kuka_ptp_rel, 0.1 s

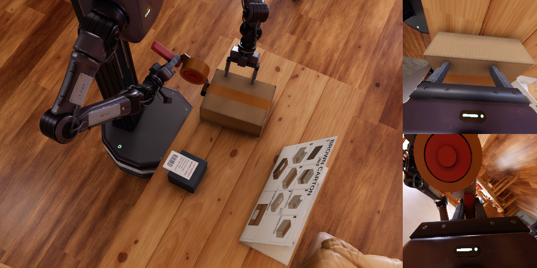R joints -10 71 -58 130 -5 22 -34, 212 -19 224, 15 97 -16, -63 -3 -78, 22. L joints 69 40 -97 95 -50 -3 52, 455 62 120, 2 -43 -90, 100 5 0, 99. Torso joints 841. Base. Camera 665 -877 1624, -16 39 -91, 93 38 0

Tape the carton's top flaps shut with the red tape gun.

R: PTP_REL {A1 0.06, A2 -0.17, A3 -0.02, A4 -0.12, A5 -0.09, A6 -0.05, A7 -0.04}
R: GRIP(0.0)
L: GRIP(98.8)
